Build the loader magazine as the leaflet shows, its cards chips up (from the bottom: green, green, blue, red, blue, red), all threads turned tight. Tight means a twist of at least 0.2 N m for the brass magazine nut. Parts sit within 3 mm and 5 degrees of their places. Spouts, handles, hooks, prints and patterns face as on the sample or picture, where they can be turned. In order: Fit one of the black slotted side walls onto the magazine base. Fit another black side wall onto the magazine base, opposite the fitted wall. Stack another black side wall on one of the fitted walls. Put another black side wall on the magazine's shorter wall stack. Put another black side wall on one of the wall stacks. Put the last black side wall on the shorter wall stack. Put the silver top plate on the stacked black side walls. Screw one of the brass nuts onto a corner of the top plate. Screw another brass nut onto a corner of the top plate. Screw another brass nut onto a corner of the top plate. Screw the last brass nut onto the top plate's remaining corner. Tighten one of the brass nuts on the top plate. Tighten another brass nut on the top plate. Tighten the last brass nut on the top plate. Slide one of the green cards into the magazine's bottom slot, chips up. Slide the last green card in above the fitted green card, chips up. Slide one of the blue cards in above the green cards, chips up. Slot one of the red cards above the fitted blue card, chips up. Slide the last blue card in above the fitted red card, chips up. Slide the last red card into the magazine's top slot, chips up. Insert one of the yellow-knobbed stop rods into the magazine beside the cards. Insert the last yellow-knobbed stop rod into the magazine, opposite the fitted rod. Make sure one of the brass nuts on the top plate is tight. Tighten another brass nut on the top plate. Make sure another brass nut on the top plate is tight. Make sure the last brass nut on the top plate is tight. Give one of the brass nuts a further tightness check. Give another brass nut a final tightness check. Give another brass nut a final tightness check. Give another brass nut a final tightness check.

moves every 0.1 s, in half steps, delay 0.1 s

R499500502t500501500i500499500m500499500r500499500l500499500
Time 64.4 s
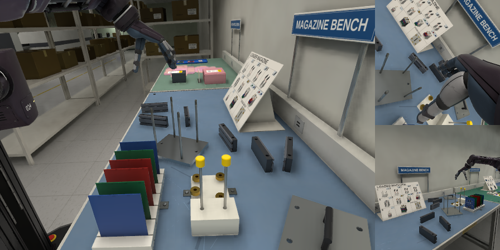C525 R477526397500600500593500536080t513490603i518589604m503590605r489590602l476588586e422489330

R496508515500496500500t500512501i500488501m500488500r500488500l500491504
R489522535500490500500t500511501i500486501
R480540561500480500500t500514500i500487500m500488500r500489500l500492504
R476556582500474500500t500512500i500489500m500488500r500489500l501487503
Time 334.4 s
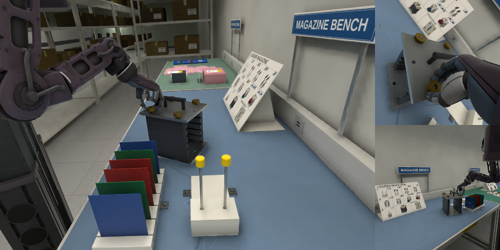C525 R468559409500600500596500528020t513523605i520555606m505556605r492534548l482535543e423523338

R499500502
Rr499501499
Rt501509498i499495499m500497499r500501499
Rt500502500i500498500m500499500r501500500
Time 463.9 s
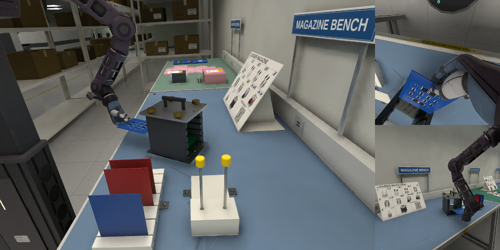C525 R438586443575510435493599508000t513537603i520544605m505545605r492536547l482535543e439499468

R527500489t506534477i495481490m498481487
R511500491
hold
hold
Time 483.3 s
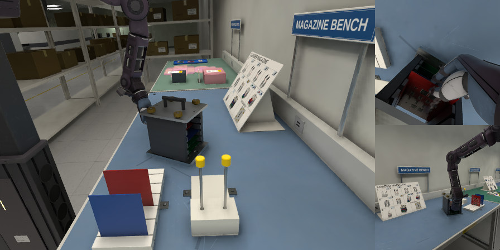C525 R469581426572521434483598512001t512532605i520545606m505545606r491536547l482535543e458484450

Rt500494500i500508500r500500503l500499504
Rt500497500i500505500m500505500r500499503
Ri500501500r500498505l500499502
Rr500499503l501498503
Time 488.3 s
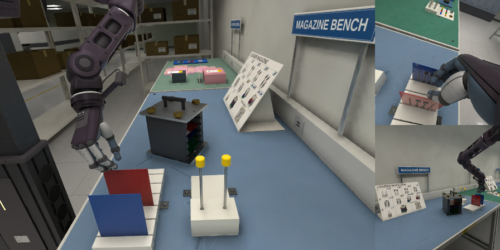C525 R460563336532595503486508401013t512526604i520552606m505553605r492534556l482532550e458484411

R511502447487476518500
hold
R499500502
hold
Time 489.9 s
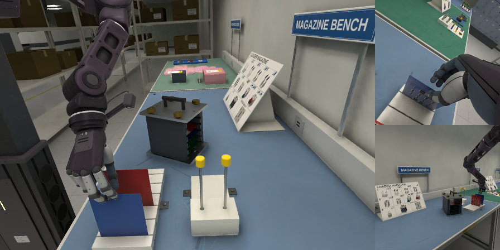C525 R462570326520598501500501400013t512526604i520552606m505553605r492534556l482532550e451491405

hold
R497500503
hold
hold
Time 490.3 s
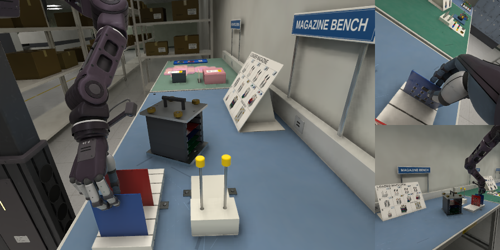C525 R462572326520598500500500400013t512526604i520552606m505553605r492534556l482532550e451492405

hold
hold
hold
R496496502
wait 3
Rt500505500i500494500m500495500
hold
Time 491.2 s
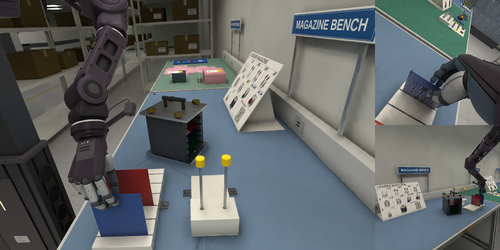C525 R461572326520598500500500400013t512526604i520552606m505553605r492534556l482532550e451492405

Ri500494500m500495500
Rt500504500i500494499m500495500
Rt500504500m500495500
Rt500504500m500495500
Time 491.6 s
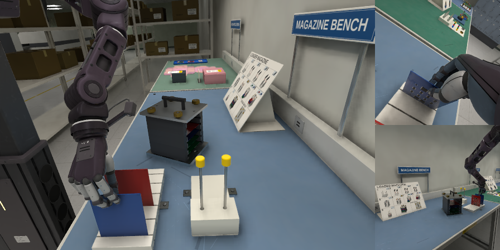C525 R461572326520598500500500400001t512532605i520544606m505546605r492534556l482532550e451492405

Rt501507497i499496498m500497498
Rt503522490i497489495m499491494r500500498l500501499
Rt505534479i495483491m499485489l501500498
Rt506536475i494481489m499483488r500500497l501500498
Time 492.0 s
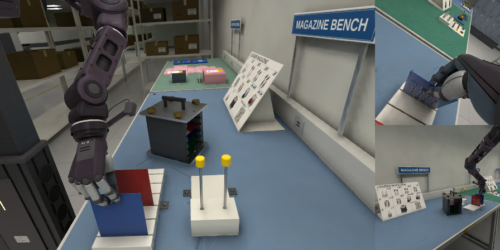C525 R461572326520598500500500400000t513534604i520543605m504543604r492534554l482533549e451492405

Rt506536476i494481489l501500498
Rt506535477r500500498l501500498
Ri494480489r500500498l500500498
Rr500500498l500500498
hold
Rm499484489r500500498l500501498
R497486503
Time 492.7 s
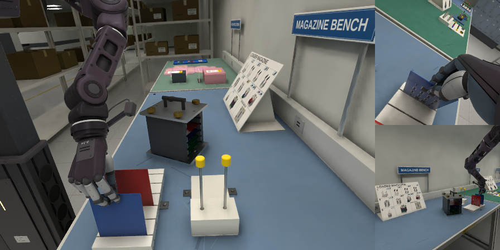C525 R461572326520598500500500400000t513535604i520543605m505543604r492533550l482533545e451492405

R497466503
R485448503r500501498l500501499
R456440502
R418450504e510484503
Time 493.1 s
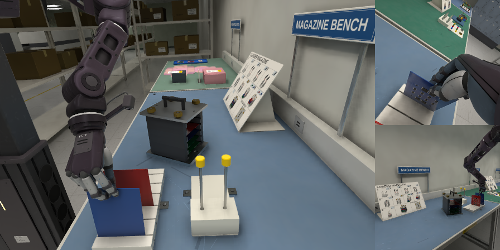C525 R460566326520598500500500400000t513535604i520543605m505543604r492534548l482534543e454488407

R387468504
R375488521501504498500m499484490r499501499
R382502550504508493500
R405508585506512490500
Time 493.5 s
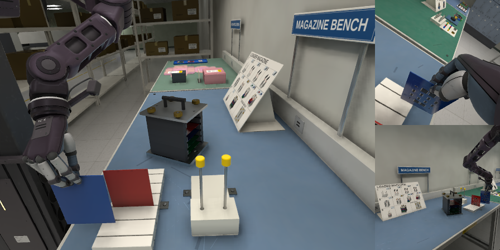C525 R440561328521598501499501400000t512535604i520543605m505543604r492535547l482535543e453490407

R427512611509516486500
R450514625511518483500
R457516631513520482500
R460516631512524479500
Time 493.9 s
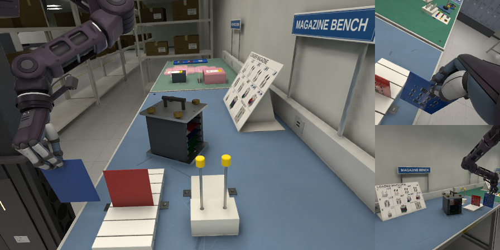C525 R427563349531595503489507401000t512535604i520543605m505543604r491535547l482535543e455491415

R462516632515528476500
R466516633517534470500e504510545
R473516637522540464500e498516548
R480518635525546458500
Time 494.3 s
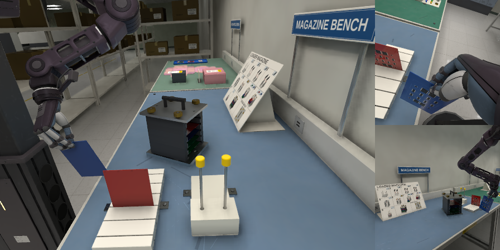C525 R421566373547588504472520406000t512535604i520543605m505543604r491535547l482535543e456492423

R486518637529552454500
R490518627530554452500e483526572
R493516614527550455500e475528610
R496516604525544458500e467524629
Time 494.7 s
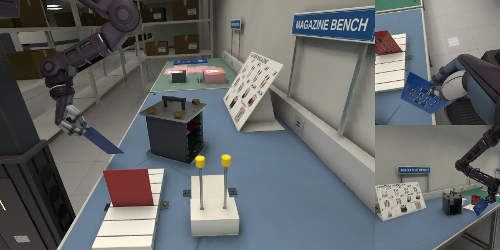C525 R420568397571570499453547425000t512535604i520543605m505543604r491535547l482535543e453497436

R502516606525548455500e466508623
R504518619530556449500e463498618
R512518628535564443500e467488608
R522518626535568440500e473480587
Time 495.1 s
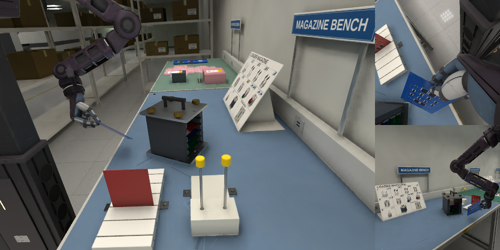C525 R421571418586548483450572452000t512535604i520543605m505543604r491535547l482535543e446498459

R537516615536570439500e483476564
R548516601537570437500e490476546
R561514580536566442500e497474534
R572510558531558448500e502472528
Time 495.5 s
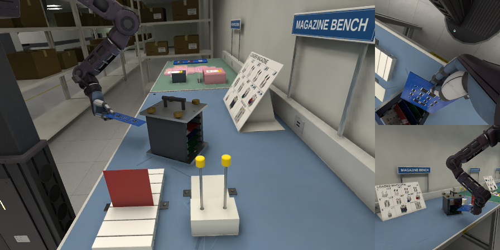C525 R429573438585520451472596491000t512535603i520543605m505543604r491535547l482535543e443493469

R572506532524542460500e511474512
R559504505514522478500e517482496
R537502490
R517500489
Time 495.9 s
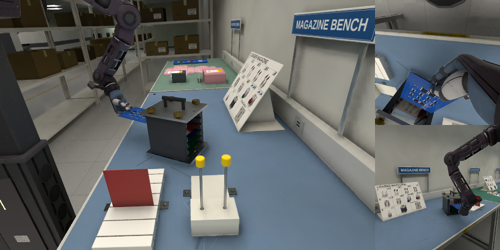C525 R441574443573510433494599509000t512535603i520543605m505543604r491535547l482535543e446489470

hold
hold
R497498500500500500500
R498498499498500499500
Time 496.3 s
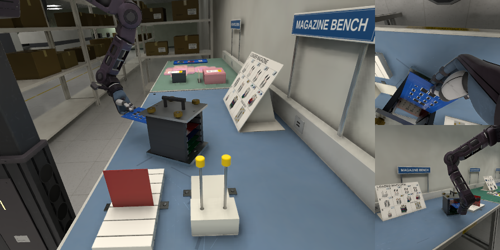C525 R442574442574510433494599509000t512535603i520543605m505543604r491535547l482535543e446489469

R500500497494500495500
R500502494491500492500
R498500496492500494500
hold
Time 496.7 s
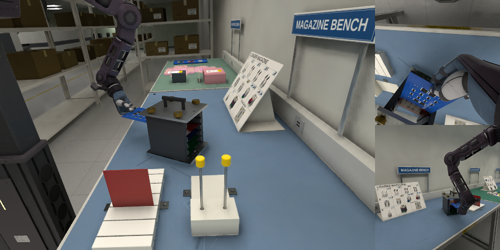C525 R443574441574505433497600505000t512535603i520543605m505543604r491535547l482535543e445491470

hold
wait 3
R497500497
hold
hold
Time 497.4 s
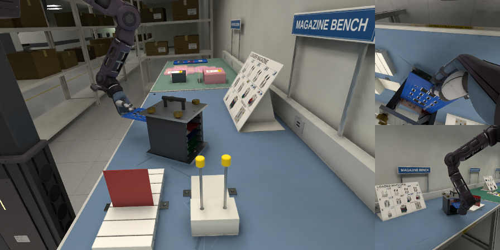C525 R442574441574505433498600505000t512535603i520543605m505543604r491535547l482535543e444491470

R498500499
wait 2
R500500500498500499500
R505500497
R510498495
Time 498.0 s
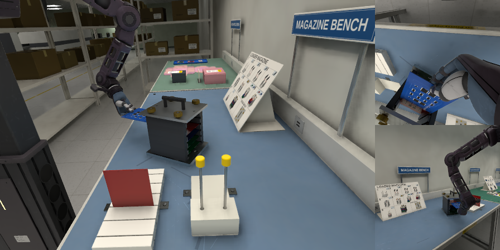C525 R443575440574504433498600504000t512535603i520543605m505543604r491535547l482535543e444491470

R511498493498498499500
R510498495
R508500494
R508500494
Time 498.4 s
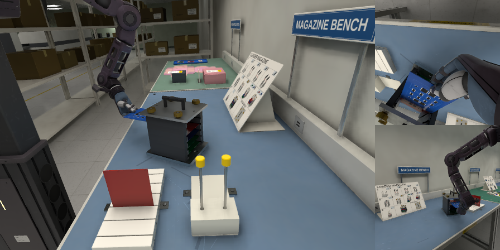C525 R445574439574503433499600503000t512535603i520543605m505543604r491535547l482535543e445491469

R508500494
R505498497
hold
hold
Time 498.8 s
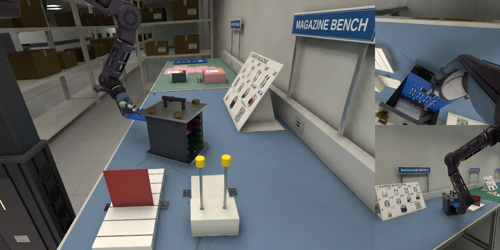C525 R447574439574503433499600503000t512535603i520543605m505543604r491535547l482535543e446490468

R517498489505500504500
R539498478506500508500t504529483i495483491m499488493r500501500l500501500
R560496467508502512500t503524488i496485493m499490495
R566498462508502515500t502521490i496487494m499492496e550464440
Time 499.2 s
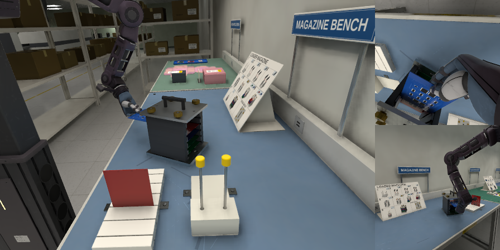C525 R453574436574509433494600507000t512535604i520543605m504544605r491536547l482535543e451487464

R569498459508500515500t502518491i497488494m500493496e551464428
R568498460508500512500t502517493i496490495e545468425
R558498468t501516493i494491496m501495497e532478441
R545498475t500516494i495491496m501496498
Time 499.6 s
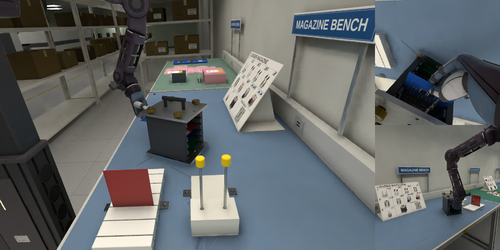C525 R465575428573518433487598511000t512534604i519543605m504543605r491536547l482536543e459481451

R526500485t501514494
Rt501513495
hold
hold
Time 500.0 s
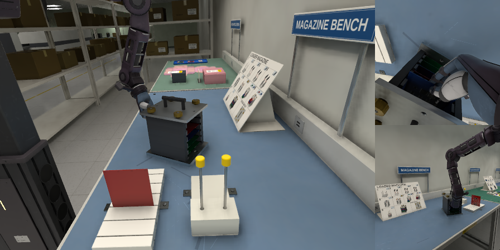C525 R469575426573518434487598512000t512534604i521543605m505544605r491536547l482536543e460480449

Rt500513495m499496498
Rt500510497i497493497m500497499
Rt500503499i499498499m500499500
Rt500499500i500501500m500501500
Rt500497500i501503500m500503500
Rt500496500i501504500m500505500
Rm500504500
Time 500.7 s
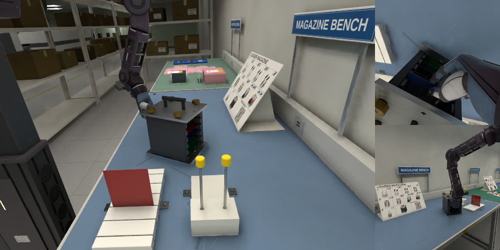C525 R469575426573518434487598512001t512531604i521545605m505546605r491536547l482536543e460480449

Ri500504500m500503500r500500501l500500501
Ri499503500m500502500r500499504l501497503
Rr500499503l500499503
Rt500499500r500499505l501498504
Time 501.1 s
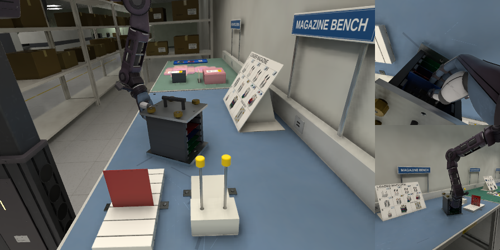C525 R469575426573518434487598512008t512529604i521550605m505550605r491535550l482534545e460480449

R496498502r500499504
R484498510r500499504l501499503
R470500517r500500502
R467508517
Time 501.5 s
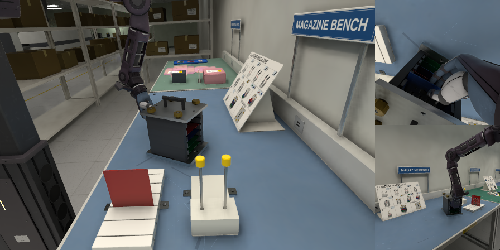C525 R467575427573518434486598512009t512528604i520550605m505550605r491534554l482533549e460481450

R474514512r500500501l500500501
R485512506
hold
hold
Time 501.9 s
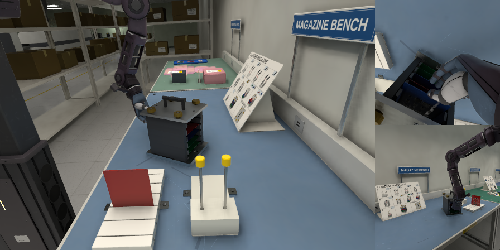C525 R463577429573518434487598511009t512528604i520550605m505550605r492534555l482533550e458483452

hold
R507498495
R516498490
R522500487
R519500487
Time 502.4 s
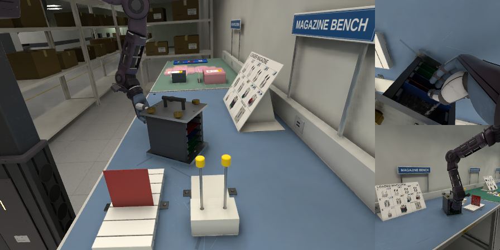C525 R465577428573518433487598512009t512528604i520550605m505550605r492534556l482533550e459483451

R519500487
R516498490
R511498493
hold
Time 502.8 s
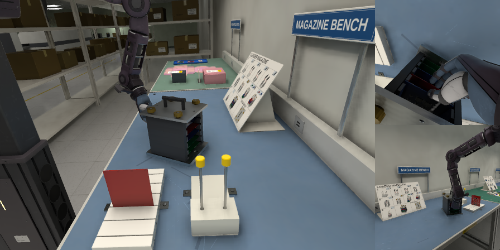C525 R469577426573518434487598511009t512528604i520550605m505550605r492534556l482533550e460482449

hold
hold
R481500510t500498500i500502500m500502500
R459498515497496503500
R432496500491484514500
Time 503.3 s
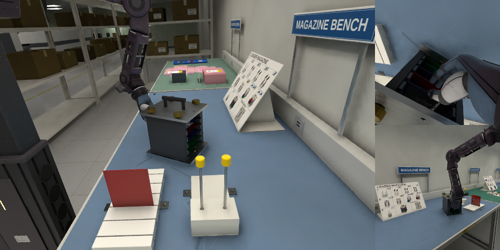C525 R468577426573518434486598511011t512527604i520551605m505551605r492534556l482533550e459482450

R415490470481468526500
R417484428469450540500
R430480397462438549500
R453478376456434555500e506508455
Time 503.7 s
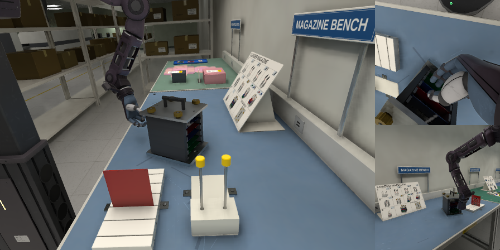C525 R454575420583524449468594492013t512526604i520552605m505552605r492534556l482533550e458485449

R472476372456434555500e510502438
R496476368456434555500e514492431
R510474367456432555500e514486434
R524474369458434553500e514482436
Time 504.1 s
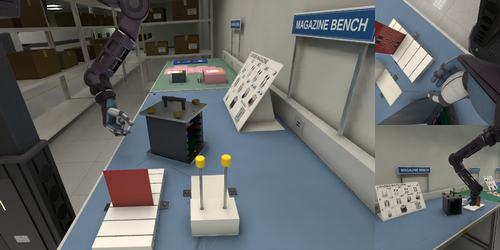C525 R450571396587545478450571449013t512526604i520552605m505552605r492534556l482533550e460485438

R530474368458434553500e512480439
R534474369459434555500e507484445
R535474372459434555500e502490452
R535474375458434553500e497498453
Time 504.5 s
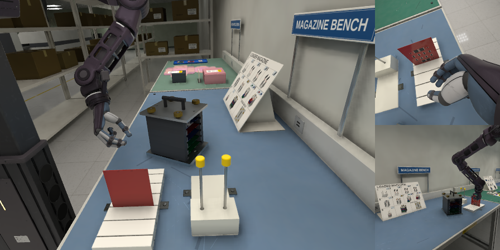C525 R455568372571570498462536415013t512526604i520552605m505552605r492534556l482533550e461482427

R533476384460438550500e495504456
R528480398465448544500e492506459
R523484420473458535500e491508467
R513490453483474520500e494506479
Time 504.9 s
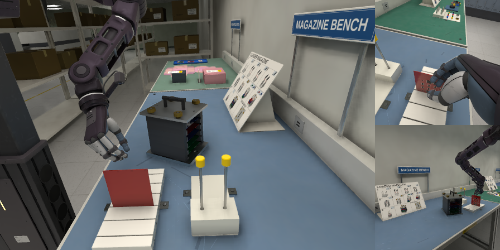C525 R461564350546589501492505400013t512526604i520552605m505552605r492534556l482533550e460483419

hold
hold
hold
R497498503
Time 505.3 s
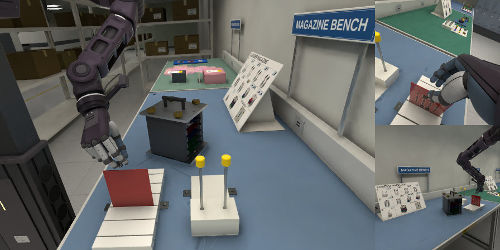C525 R462564346540591500500500400013t512526604i520552605m505552605r492534556l482533550e460483418

hold
hold
R497498503
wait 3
R497518500
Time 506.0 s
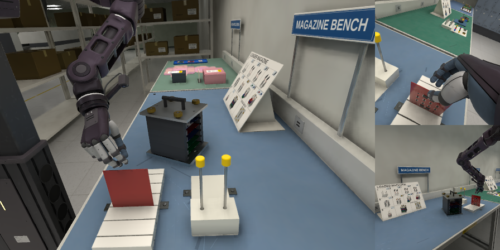C525 R462564346541591500500500400013t512526604i520552605m505552605r492534556l482533550e460483418

R498536496
R495546496
R497540497
R497524500
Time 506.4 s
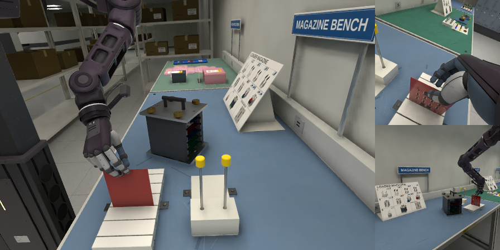C525 R462571345541591500500500400013t512526604i520552605m505552605r492534556l482533550e457489417

R497510503
R497500503
hold
hold
Rt500504500i500494500m500495500
